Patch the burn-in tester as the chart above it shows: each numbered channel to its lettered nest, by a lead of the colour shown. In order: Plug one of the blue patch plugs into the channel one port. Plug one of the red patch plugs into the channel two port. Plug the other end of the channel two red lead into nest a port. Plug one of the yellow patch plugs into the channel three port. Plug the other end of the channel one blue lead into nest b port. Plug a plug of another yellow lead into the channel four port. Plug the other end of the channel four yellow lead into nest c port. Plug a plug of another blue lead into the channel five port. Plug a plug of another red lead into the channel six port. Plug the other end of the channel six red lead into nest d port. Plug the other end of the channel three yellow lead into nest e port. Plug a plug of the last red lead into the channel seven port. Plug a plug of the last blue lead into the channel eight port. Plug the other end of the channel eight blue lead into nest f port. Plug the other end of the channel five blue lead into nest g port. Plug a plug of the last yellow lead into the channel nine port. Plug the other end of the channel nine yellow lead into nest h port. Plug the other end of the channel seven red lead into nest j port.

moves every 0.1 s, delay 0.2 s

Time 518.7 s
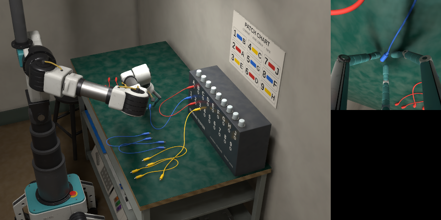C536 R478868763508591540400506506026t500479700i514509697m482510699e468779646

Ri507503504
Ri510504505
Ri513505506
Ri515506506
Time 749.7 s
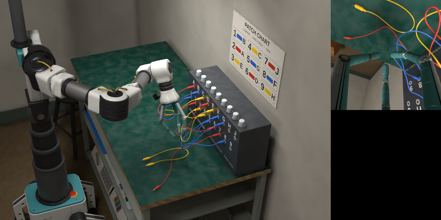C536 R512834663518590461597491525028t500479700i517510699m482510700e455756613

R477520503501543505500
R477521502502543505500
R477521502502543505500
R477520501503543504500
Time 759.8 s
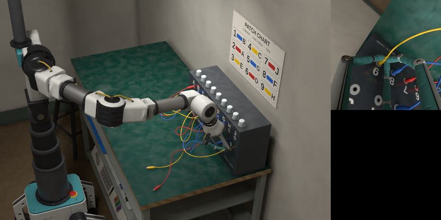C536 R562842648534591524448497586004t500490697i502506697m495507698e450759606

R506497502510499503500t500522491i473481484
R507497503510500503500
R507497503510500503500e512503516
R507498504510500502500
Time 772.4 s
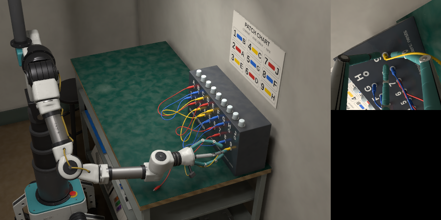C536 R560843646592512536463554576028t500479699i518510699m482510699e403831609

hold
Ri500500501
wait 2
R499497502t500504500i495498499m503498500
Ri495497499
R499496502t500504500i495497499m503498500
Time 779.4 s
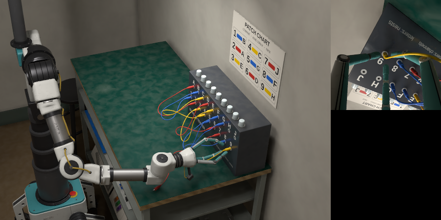C536 R561843647590510541458502591029t500479699i518510700m482511700e405834614

R499494501496500507500
R499490501493500513500e511454448
R497486501490500518500e520425427
R496484502489500521500e530402424
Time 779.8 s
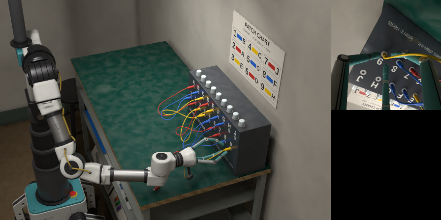C536 R561843647590515541458502591029t500479699i518510700m482511700e406832612

R494483501487500525500e538388435
R491482498484499530500e541393456
R485478490481496533500
R477476483480492533500
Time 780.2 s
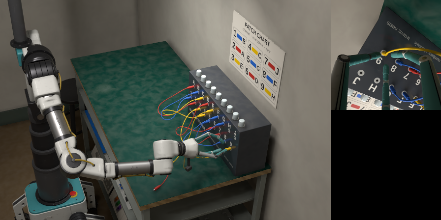C536 R559840649582543538456504590029t500480699i518510700m482511700e416799590

R469475481480486530500
R465477483481481527500
R465482488484474521500
R467491494488467515500
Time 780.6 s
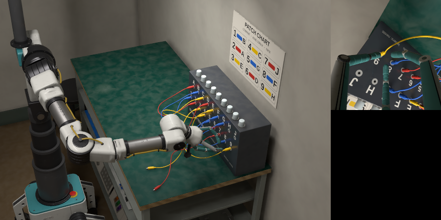C536 R550835643558574533444507582028t500480699i518510700m482511700e424783587

R469499498492461509500
R472505501495458505500
R474507502497456502500
R476509504498456501500
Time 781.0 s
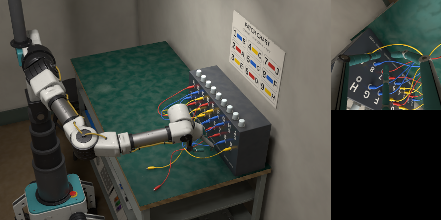C536 R540834642536585540420506559028t500480699i518510700m482511700e428783590

R476509505498456501500
R476509506498456500500
R476509506498456500500
R476509506498455500500
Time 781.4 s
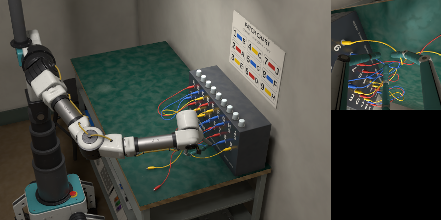C536 R531837643513586549401505516028t500480699i518510700m482511700e435786596

R476509507498455500500
R476509508498455499500
R475509508498456499500
R474509508498456498500
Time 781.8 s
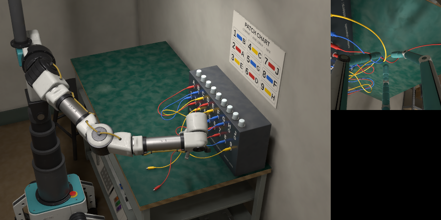C536 R523841645489587548406505468028t500480699i518510700m482511700e442787603

R474509508498456498500
R475509508498456498500e514494514
R474509509499456498500e512491510
R474509509499456498500e510488507
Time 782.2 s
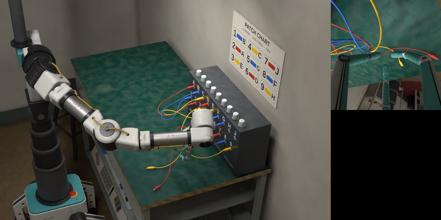C536 R513845647468588534436506423028t500480699i518510700m482511700e447786608

R473509509499456498500e508487504
R472509509500456498500e505487501
R472510510500456498500e503490500
R471510510501456498500
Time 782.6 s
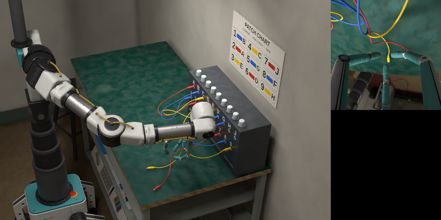C536 R504848648458590514479506402028t500480699i518510700m482511700e449782609

R469514509501459499500
R465521508501463499500
R465526506501471499500
R469528504500482499500
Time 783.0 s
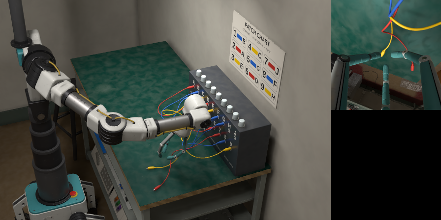C536 R497852649457590497520507402028t500480699i518510700m482511700e448781608

R477522502500491500500
R486514501
hold
hold
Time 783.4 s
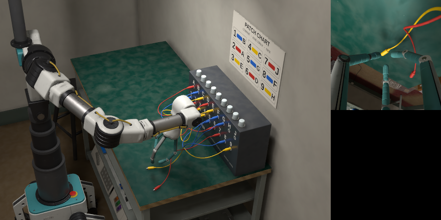C536 R488860650459591489540506409028t500480699i518510700m482511700e445783605

hold
hold
R498502496501515499500
R497505493501527499500
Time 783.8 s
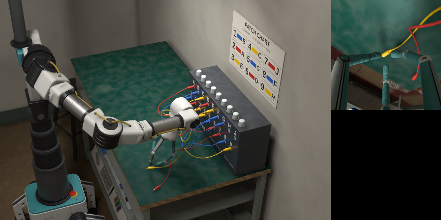C536 R487862650459591489540507409028t500480699i518510700m482511700e445783605

R497510492501527499500
R497514495500518499500
R498516499
R499516501
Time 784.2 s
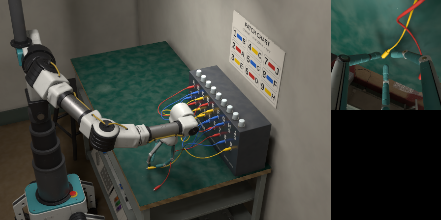C536 R486865648459591500517507402028t500480699i518510700m482511700e442783601

R499513501
R499509500
hold
Ri507503503
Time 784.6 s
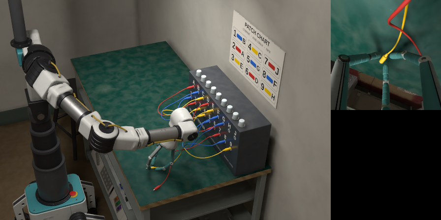C536 R487869648459591500514507401025t500480699i512508697m482511700e442785602

Ri509504504
R497503501i511505505
Ri513506505
Ri515506505
Rt500502500i508502505m503498500
R496505500t500505500i503500503m505497500
R496507500i502500503
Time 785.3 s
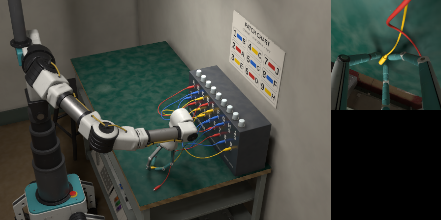C536 R487869649459591501514507401022t500480699i510507697m483510700e441785602

R496510500t500505500i501499503m505497500
R496512501t500505500m505497500
R496513500i507502503m505497500
Rt500499500i505501502m502499499
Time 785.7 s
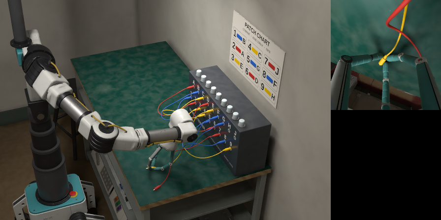C536 R487870649459591501514508401010t500485699i505505697m489507700e441785602

Rt500506498i497495499m511493495
Rt500514495i487489495m520488490
Rt500519494i482486492m525485488
hold
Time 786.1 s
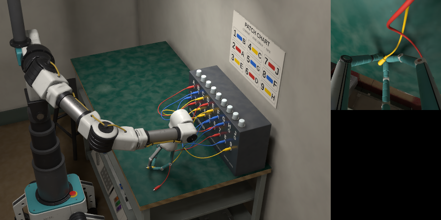C536 R486870649459591502514508401006t500487697i503505696m493506698e442786602

Rm522486489
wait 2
R497501498
R497491501
R494475509498500500500
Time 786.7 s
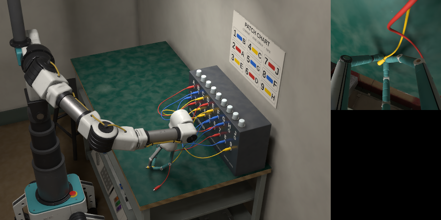C536 R486870649459591502514509401004t500487697i502504696m493505698e442786602

R490457520499502500500
R487442530500505499500t500512496i490492496m514491494
R487436533500510500500
R494437525501520500500i490491495
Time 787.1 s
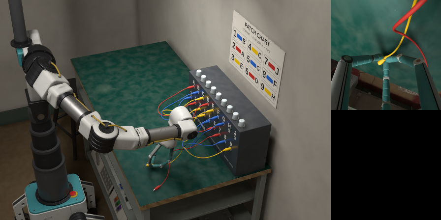C536 R485860653459591502512507401004t500487698i502504696m494505698e441783601

R503440513502530500500t500513496i488490494m515489493
R510446502503537500500t500516494i486489492m517488491
R514451495503541499500t500513496i490491495m513490494
R516456492503542499500
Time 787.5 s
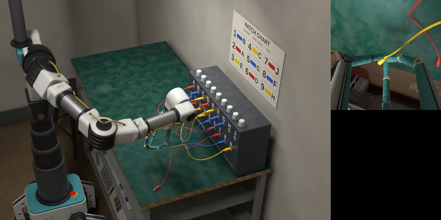C536 R484844660461591511491508401005t500487698i502505697m494505698e440778598

R518460491503542499500m514490493
R521468490503542499500
R524477489502542498500
R527484488502542498500
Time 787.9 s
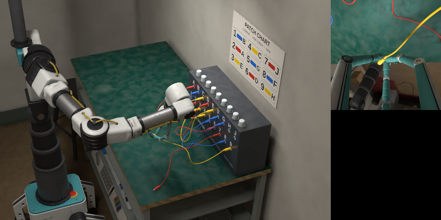C536 R492829659474591532444512418005t500487698i502504697m493505698e433772591

R529488488501542497500
R530490489501542497500
R530492490501542497500
R530492490501542497500
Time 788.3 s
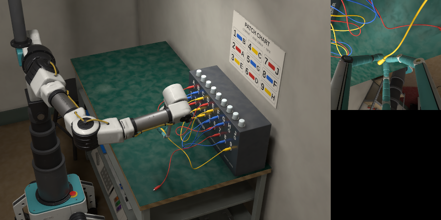C536 R502825655493591541414515452005t500487698i502504697m494505698e427767586

R530492490500542497500
R530492490500542497500
R530492491499543497500
R531491492499543497500
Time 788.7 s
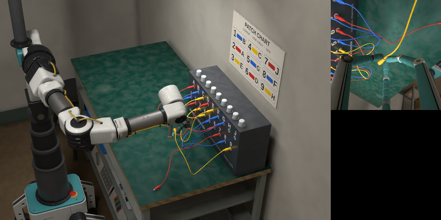C536 R513823652514591539402517495005t500487698i502504697m493505698e423764583

R531491493499542497500
R532491494499542497500
R533493495498542497500
R539495499498542497500m513490494e529511520
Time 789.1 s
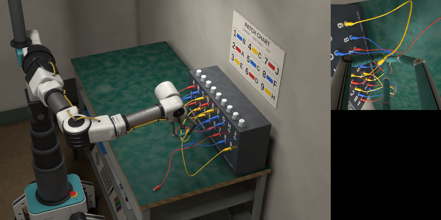C536 R523821649530591529408520534005t500487698i502504697m494505698e424764584

R547498506498541498500e540516530
R554503513498536498500e550518541
R556506519498529499500t500515494i487490493m516489492e551519547
R549506520498519499500t500517493i485489492m518488491e544513544
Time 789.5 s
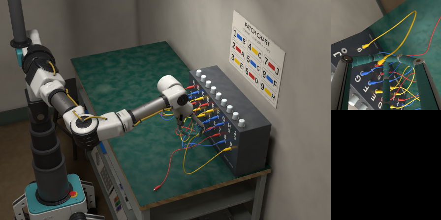C536 R540820647542590509436523573005t500487698i502504697m493505698e435769592

R538502517t500519493i483487491m521486490
R522500511499505499500m521486489
R510499505t500515495i487489493m517488492
Rt500512496i490491495m513490494
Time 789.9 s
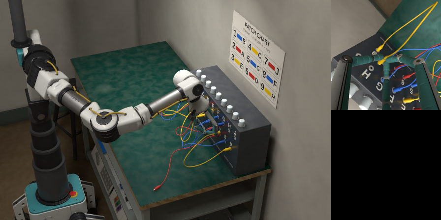C536 R553822652543590501448524582004t500488698i502505696m494505698e447772604

hold
hold
hold
R500498502t500516494i486488493m518488491
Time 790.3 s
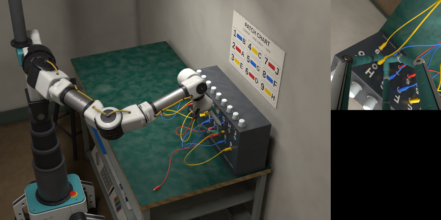C536 R555822652544590500449524583005t500487698i502505696m493506699e448772605

R502498502t500517494i485488492m519487491
R504498503
R505499504
R505499504501501499500
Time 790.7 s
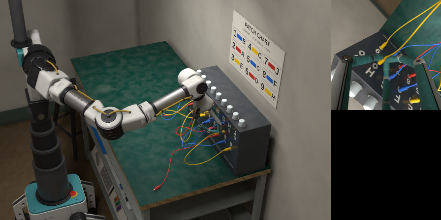C536 R556822653544590500449524583004t500488698i502505696m494505699e449772606

R505499504
R506498504
R506498504501500500500
R505497503502500501500
